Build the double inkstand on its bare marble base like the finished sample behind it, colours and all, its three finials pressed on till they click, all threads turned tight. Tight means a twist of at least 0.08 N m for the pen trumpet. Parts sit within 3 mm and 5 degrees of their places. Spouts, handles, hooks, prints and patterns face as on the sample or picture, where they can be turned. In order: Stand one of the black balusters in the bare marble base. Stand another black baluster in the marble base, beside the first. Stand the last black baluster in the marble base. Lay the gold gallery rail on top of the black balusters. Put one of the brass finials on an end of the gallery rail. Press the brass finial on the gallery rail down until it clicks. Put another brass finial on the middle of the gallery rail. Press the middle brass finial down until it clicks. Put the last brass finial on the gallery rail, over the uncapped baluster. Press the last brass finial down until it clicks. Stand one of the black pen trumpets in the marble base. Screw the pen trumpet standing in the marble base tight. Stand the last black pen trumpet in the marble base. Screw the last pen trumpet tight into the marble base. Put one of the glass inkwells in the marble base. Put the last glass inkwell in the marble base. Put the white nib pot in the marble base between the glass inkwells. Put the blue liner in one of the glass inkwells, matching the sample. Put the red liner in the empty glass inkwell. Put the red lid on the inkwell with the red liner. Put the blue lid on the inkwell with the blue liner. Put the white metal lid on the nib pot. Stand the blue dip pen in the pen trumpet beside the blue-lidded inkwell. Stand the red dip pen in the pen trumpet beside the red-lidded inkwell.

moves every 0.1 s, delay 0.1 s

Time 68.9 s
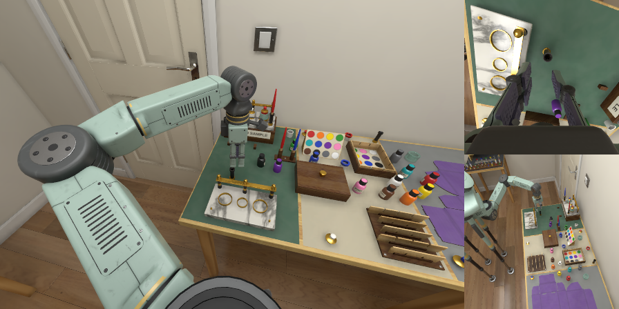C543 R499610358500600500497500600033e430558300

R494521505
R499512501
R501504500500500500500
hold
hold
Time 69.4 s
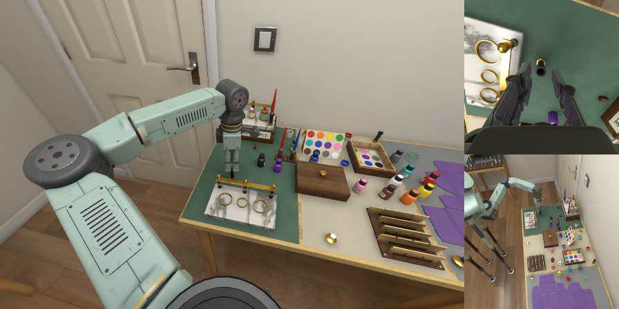C543 R497616359500600500497500600033e429561300

R501508499
R502518498
R502528499
R501532500
R500528500
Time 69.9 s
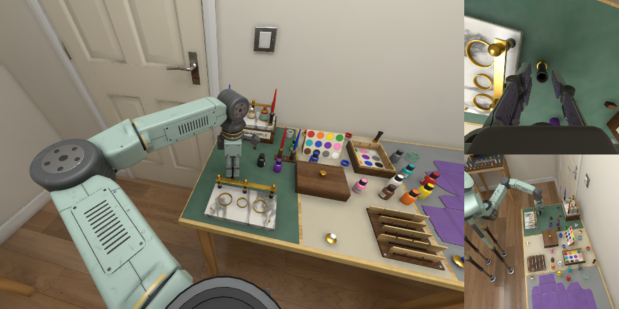C543 R498628359500600500498500600033e428566301

R500519500
R500510500
hold
hold
R500499500500500500477
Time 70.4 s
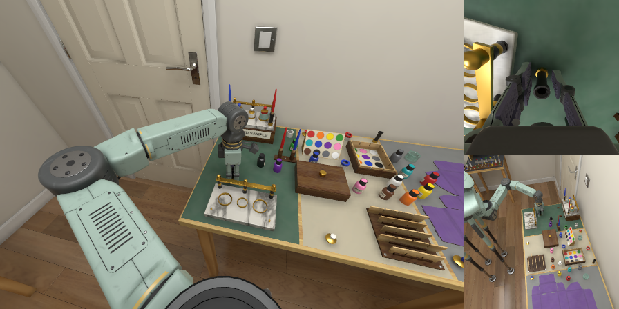C543 R498632359500600500497500600033e428568301

hold
hold
hold
hold
hold
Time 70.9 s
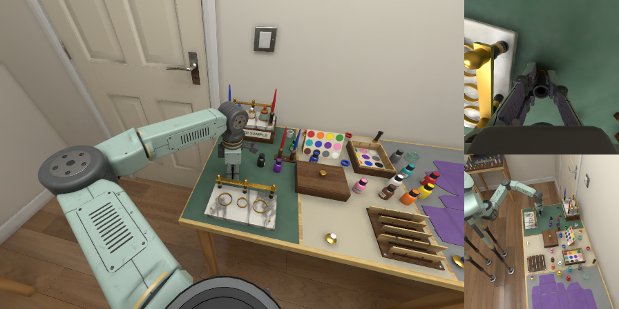C543 R498631359500600500497500600016e428568301

hold
R500500499500500500493
R500499499
R500492500
R500482500
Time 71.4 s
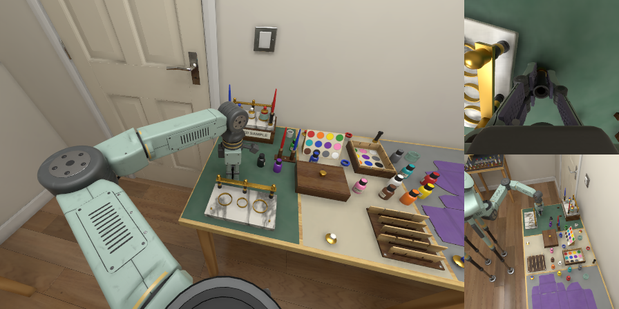C543 R498629359500600500497500600016e428567301

R500469497
R500460492500499500500
R499458480500494500500
R498464468500489500500e490482481
R497477458500486500500
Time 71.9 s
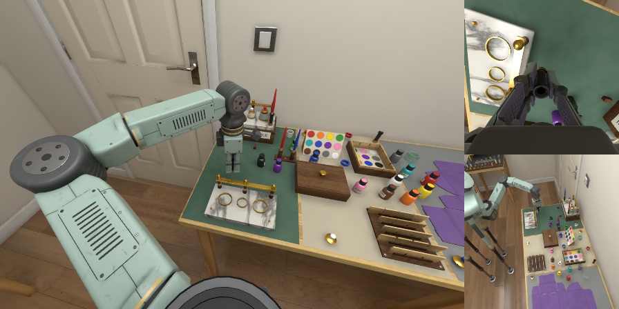C543 R497611349500600501487499599016e426558296

R496489451499483500500
R491498450499482500500
R484500454499483500500
R473503464499484500500
R467507478499485500500
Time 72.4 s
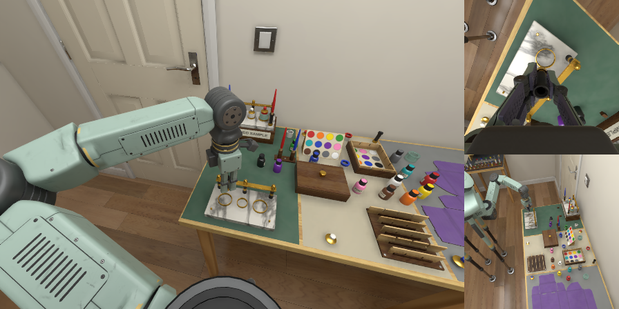C543 R488610326500600501458499591016e416554276

R471518489499488499500
R480527495499491500500
R490527498
R497520499500498500500
R499511500
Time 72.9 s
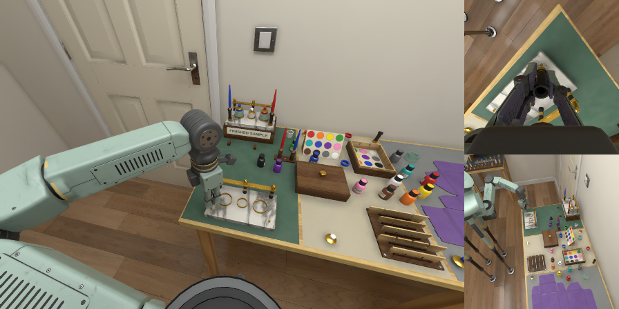C543 R481621324500600500448500585016e411560267

hold
R500500500
hold
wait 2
R500506501500500501500
R500511501501500502500
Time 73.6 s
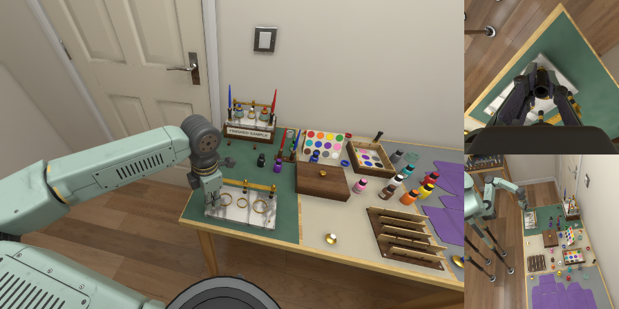C543 R481622324500600500448500585016e411561268

R501513500
R500510500
R500506500
hold
hold
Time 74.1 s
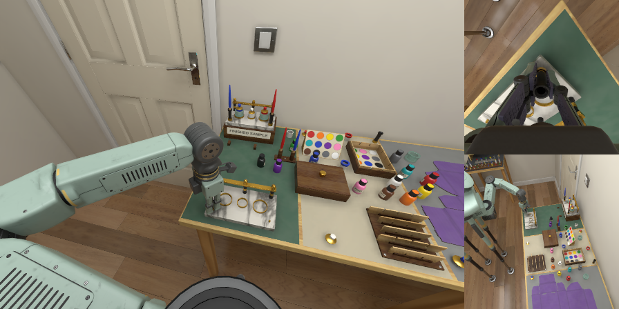C543 R481626324499600500448499585016e411562269

R500501500500523500500
R500501500500546500500
R500501500500557501500
R500501501500559501500
R500501501499558500500
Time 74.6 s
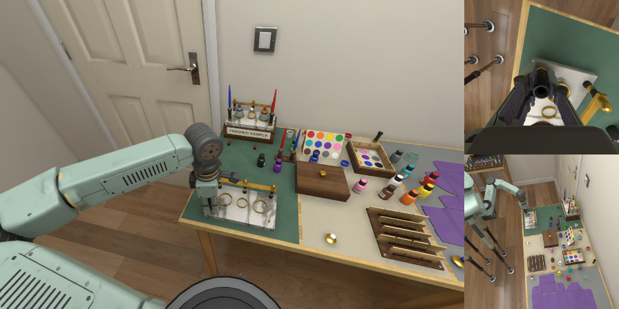C543 R481626324499600501517499599016e410567269

R500501501499559500500
R500501501499559501500
R500501501499558501500
R500501501499558501500
R500501501499558501500e501513505
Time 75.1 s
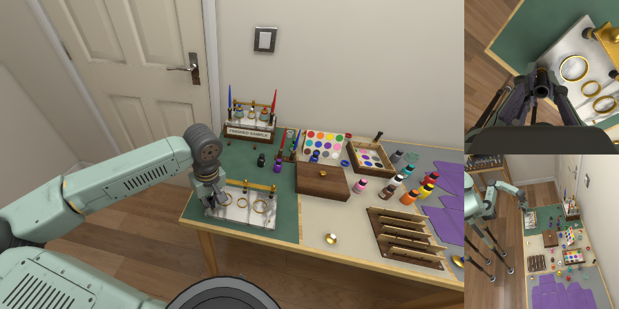C543 R481626324500600501594500534016e409574269

R500501502499558502500
R500501502499559502500
R500501502499558502500
R501501502499555501500
R501501502499535501500
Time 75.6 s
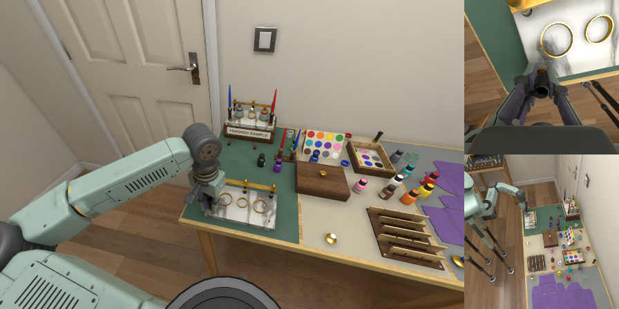C543 R481626324500600501579501438016e409579271

hold
hold
hold
R501501502500501501510
R501501502500501501507
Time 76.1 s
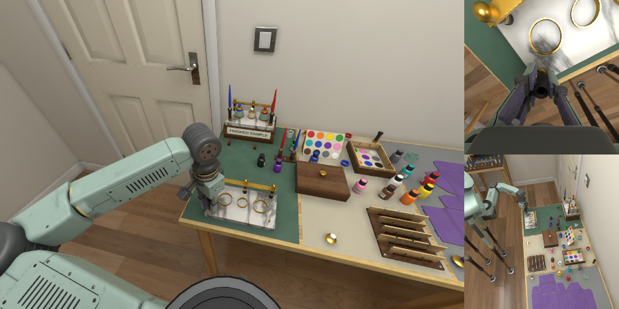C543 R481626324500600501570501429018e409580271

hold
R500500500
hold
R500499499499500499500
R499500499499487499500
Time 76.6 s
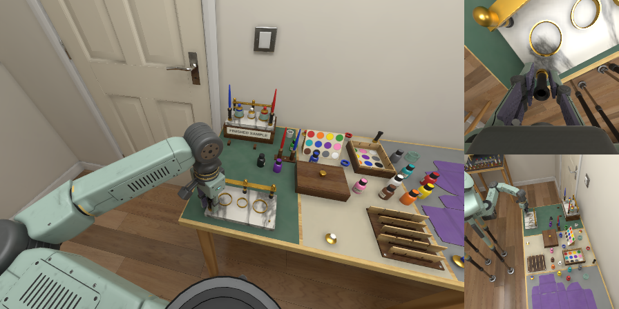C543 R481626324500600500570500429024e409580271

R499500499500465499500
R500500499500450500500
R501500500500445500500e500492499
R500500500500443500500
R500500500500443500500
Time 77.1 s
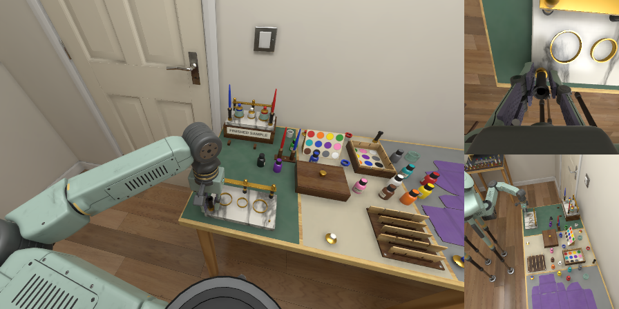C543 R481626324500600500599500514024e409575270

R500500500500443500500
R500500500500443500500
R500500500500443500500
R500500500500444500500
R500500500500444500500e500491498
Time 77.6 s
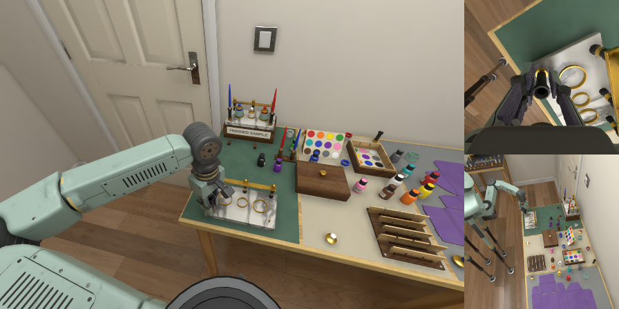C543 R481626324500600500539500592024e410568269

R500500500500444500500
R500500500500443500500
R500500500500444500500
R500499500500444500500
R500500500500443500500
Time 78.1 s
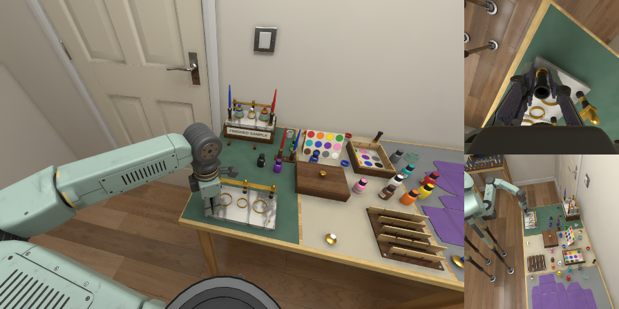C543 R481626324500600500441500581024e410562268

R500500500500443500500
R500500500500444500500
R500499500501442500500
R500500500501443500500
R500500500500443500500e503491499
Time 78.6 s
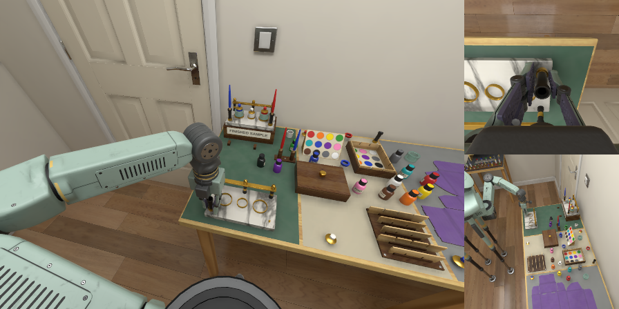C543 R481627324500600500400500501024e413552266

R500500500500444500500e499503500
R500500500500442500500
R500500500500444500500e499502500
R500500500500443500500e498504500
R500500500500444500500
